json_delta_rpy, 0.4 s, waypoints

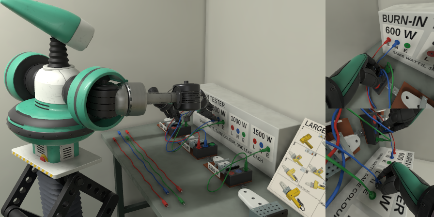R 734 -154 921, 63 -43 -64, 43 89 -16, 0, tips 14 38 124, 18 60 127, 7 45 62, -10 43 56, -22 42 51. L 688 24 882, 26 -39 -88, -83 -56 0, 4, tips 15 -33 124, 16 -60 125, 6 -43 74, -10 -41 66, -21 -39 59. Base. Camera -623 -1050 1559, 70 63 -34, 67 -75 -2

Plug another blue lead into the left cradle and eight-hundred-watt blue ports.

{"right": {"position": {"x": -0.2, "y": -1.5, "z": -0.9}, "rotation": {"roll": 0.4, "pitch": -1.1, "yaw": -0.8}, "grip": 0.05, "thumb": {"thumb_x": 0.8, "thumb_y": -4.1, "thumb_z": 0.0}, "index": {"index_x": -0.5, "index_y": 3.3, "index_z": -0.7}, "middle": {"middle_x": 0.0, "middle_y": 0.0, "middle_z": -0.1}, "ring": {"ring_x": -0.5, "ring_y": -0.6, "ring_z": 0.4}, "little": {"little_x": 0.3, "little_y": 0.0, "little_z": 0.0}}, "left": {"position": {"x": 0.1, "y": -0.5, "z": 0.2}, "grip": 0.00, "thumb": {"thumb_x": 0.7, "thumb_y": -13.9, "thumb_z": -4.7}, "index": {"index_x": 1.6, "index_y": 13.9, "index_z": -4.7}, "middle": {"middle_x": 0.0, "middle_y": 0.0, "middle_z": -1.0}, "ring": {"ring_x": 0.0, "ring_y": 0.0, "ring_z": -1.0}, "little": {"little_x": 0.0, "little_y": 0.0, "little_z": -1.0}}, "base": {"forward": 0.1, "left": 0.0, "turn_left": 0.0}}
